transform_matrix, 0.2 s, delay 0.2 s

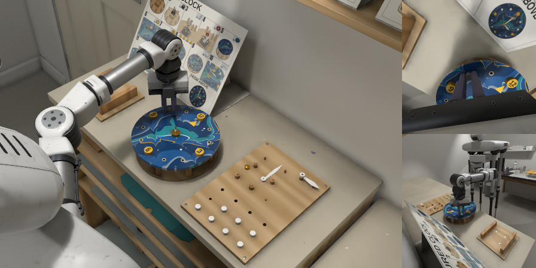R 833 231 67, 0 0 -100, 64 -77 0, 13. Base. Camera 23 -420 1020, 58 39 -72, 57 -82 2
matrix: 0.767 0.642 -0.005 0.833 0.642 -0.767 -0.001 0.231 -0.004 -0.002 -1.000 0.067; gripper: 0.013
base: 0.000 0.000 0.000

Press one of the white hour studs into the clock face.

matrix: 0.767 0.641 -0.008 0.833 0.641 -0.767 -0.001 0.231 -0.007 -0.004 -1.000 0.069; gripper: 0.025
